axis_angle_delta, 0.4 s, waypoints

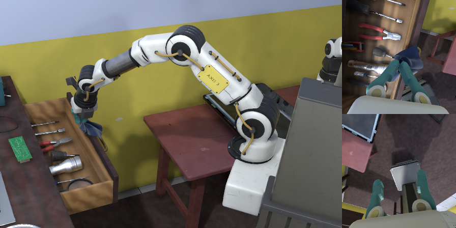R 445 8 391, 0 0 -100, 0 -100 0, 72. L 93 721 320, 20 28 -94, 70 -71 -6, 1. Camera -1049 112 1226, 80 22 -56, 32 -94 9

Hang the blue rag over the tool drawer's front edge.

right position: 0.0 0.0 0.0; rotation: 0.60 -0.80 -0.01 0.1
left position: -0.9 0.8 -2.9; rotation: -0.45 -0.88 0.14 1.4; gripper: 0.0
